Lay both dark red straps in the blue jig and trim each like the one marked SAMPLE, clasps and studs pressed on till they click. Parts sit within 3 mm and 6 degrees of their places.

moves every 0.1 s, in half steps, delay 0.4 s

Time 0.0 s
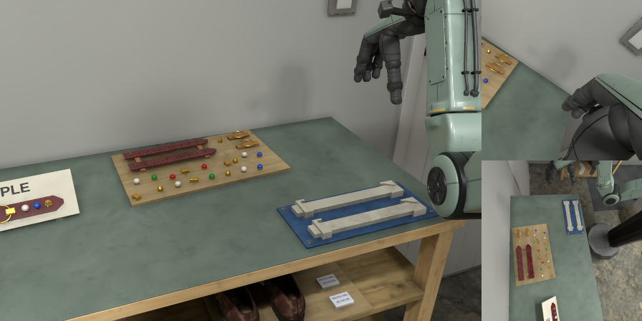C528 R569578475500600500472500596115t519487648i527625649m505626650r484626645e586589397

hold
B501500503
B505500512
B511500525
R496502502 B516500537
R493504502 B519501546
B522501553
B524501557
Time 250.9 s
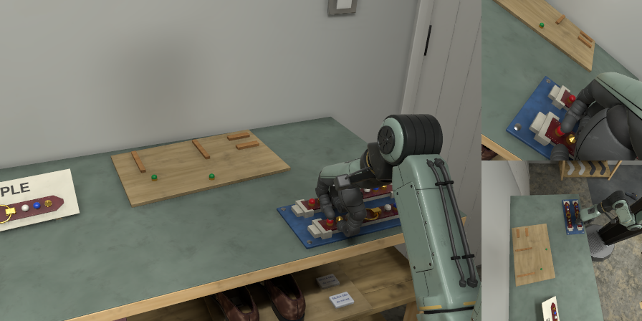C528 R545628424500600501464499593008t522537629i524575630m508552589r487548580e572621329

R500514496i498503505
R500500496i498504506
R502488497i498504506
R501478498
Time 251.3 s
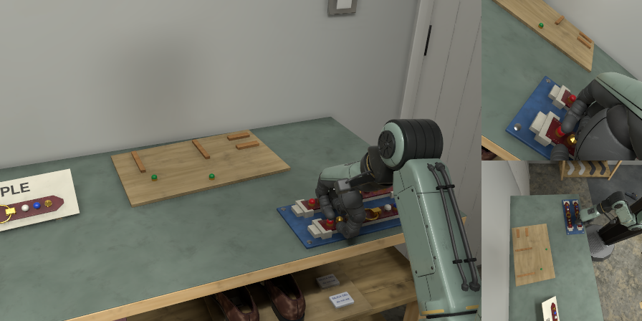C528 R545629424499600502464498593007t522537629i524574627m508552589r487548580e573621327

R499476502
R499486502i500499498
Ri501498497
hold
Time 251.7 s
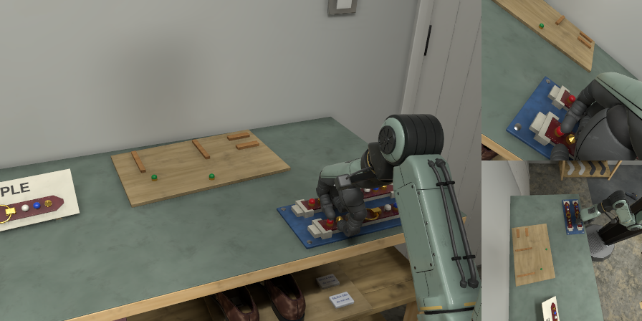C528 R545627424500600501464499593009t522537629i523577633m508552589r487548580e572621328

hold
R482490511t500497500i500503500
R462478522t500493500i499507500
R447470534t500490502i499510500
R435464542t500492501
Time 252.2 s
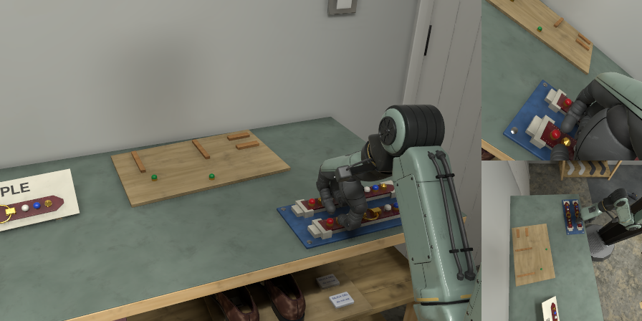C528 R545625424500600500464500593008t522537629i524576631m508552589r487548580e572621332

R428456547t500496500
R422452550
R418452553t500500499
R418452553
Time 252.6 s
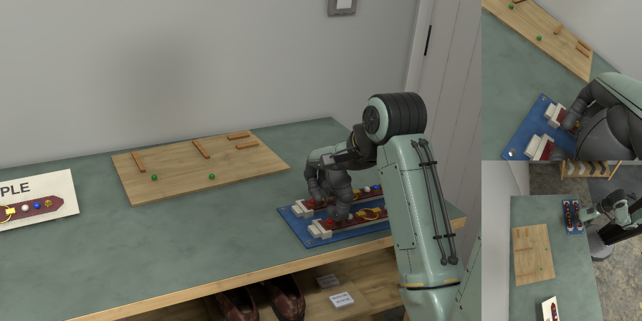C528 R538621428500600500464500593017t522531629i523582631m508552589r487548580e570621341

R419452551
R419452551
R421452552
R422452550
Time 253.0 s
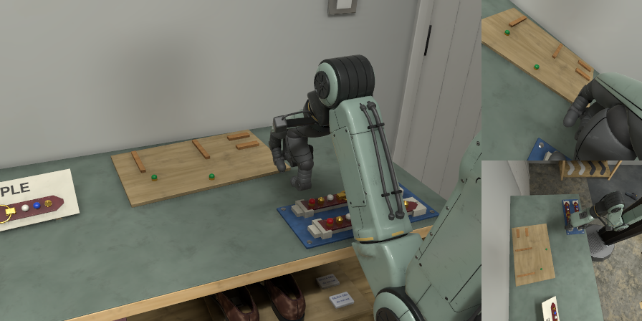C528 R521611439501600500464500593023t522527629i523586631m508552589r487548580e559618362

R429456545
R437462538
R450472532
R466480524
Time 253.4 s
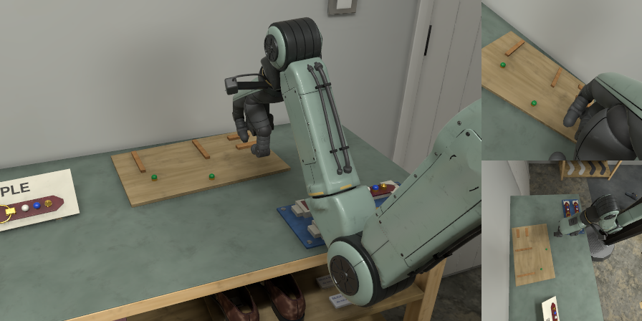C528 R503600451501600499464501593023t522527629i523586631m508552589r487548580e546609378

R483490514
R495496504
hold
R501500498
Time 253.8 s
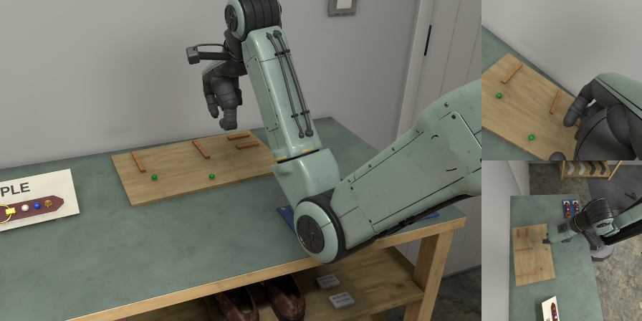C528 R490592459501600499464501593023t522527629i523586631m508552589r487548580e535600388

hold
hold
hold
hold
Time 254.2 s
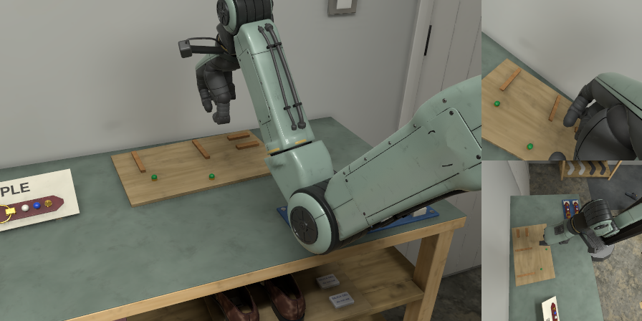C528 R486590461500600500464500593023t522527629i523586631m508552589r487548580e533598390

hold
hold
hold
hold
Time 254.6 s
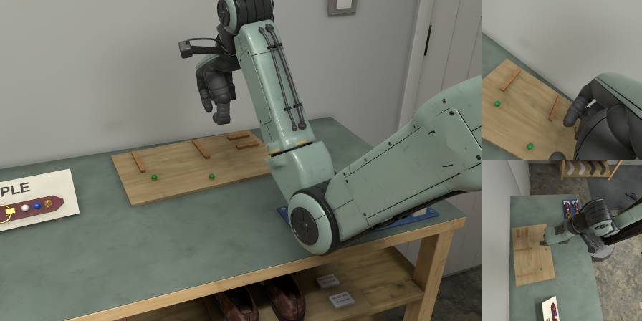C528 R486590461500600500463500593023t522527629i523586631m508552589r487548580e534598389

hold
hold
hold
hold
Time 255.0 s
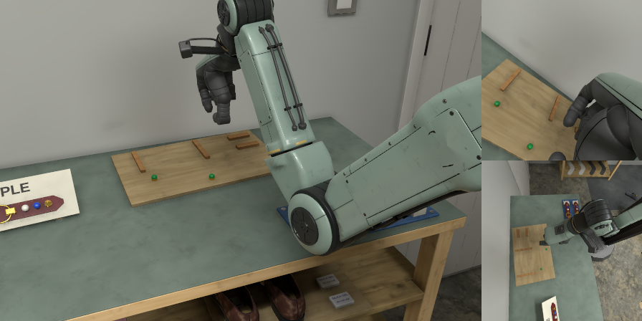C528 R486590461500600500463500593023t522527629i523586631m508552589r487548580e534598389

done
